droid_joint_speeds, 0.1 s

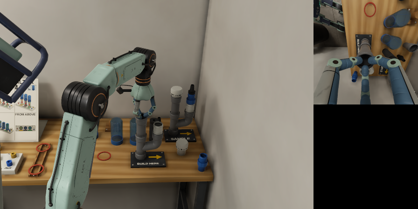R joints 9 6 75 3 86 -2, 472 -60 235, 1 1 -100, 99 -12 1, 16, tips 0 -17 142, 14 7 142, -13 6 142. Torso joints 85. Base. Camera -529 -415 896, 83 24 -50, 30 -95 4

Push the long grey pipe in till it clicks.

[-0.04, -0.01, -0.38, -0.11, 0.31, 0.14, 0.21, 0.000, -0.024, -0.007, 0.042, 0.029, -0.019, -0.041, 0.025, -0.015, 0.001, 0.000, 0.000, 0.00]
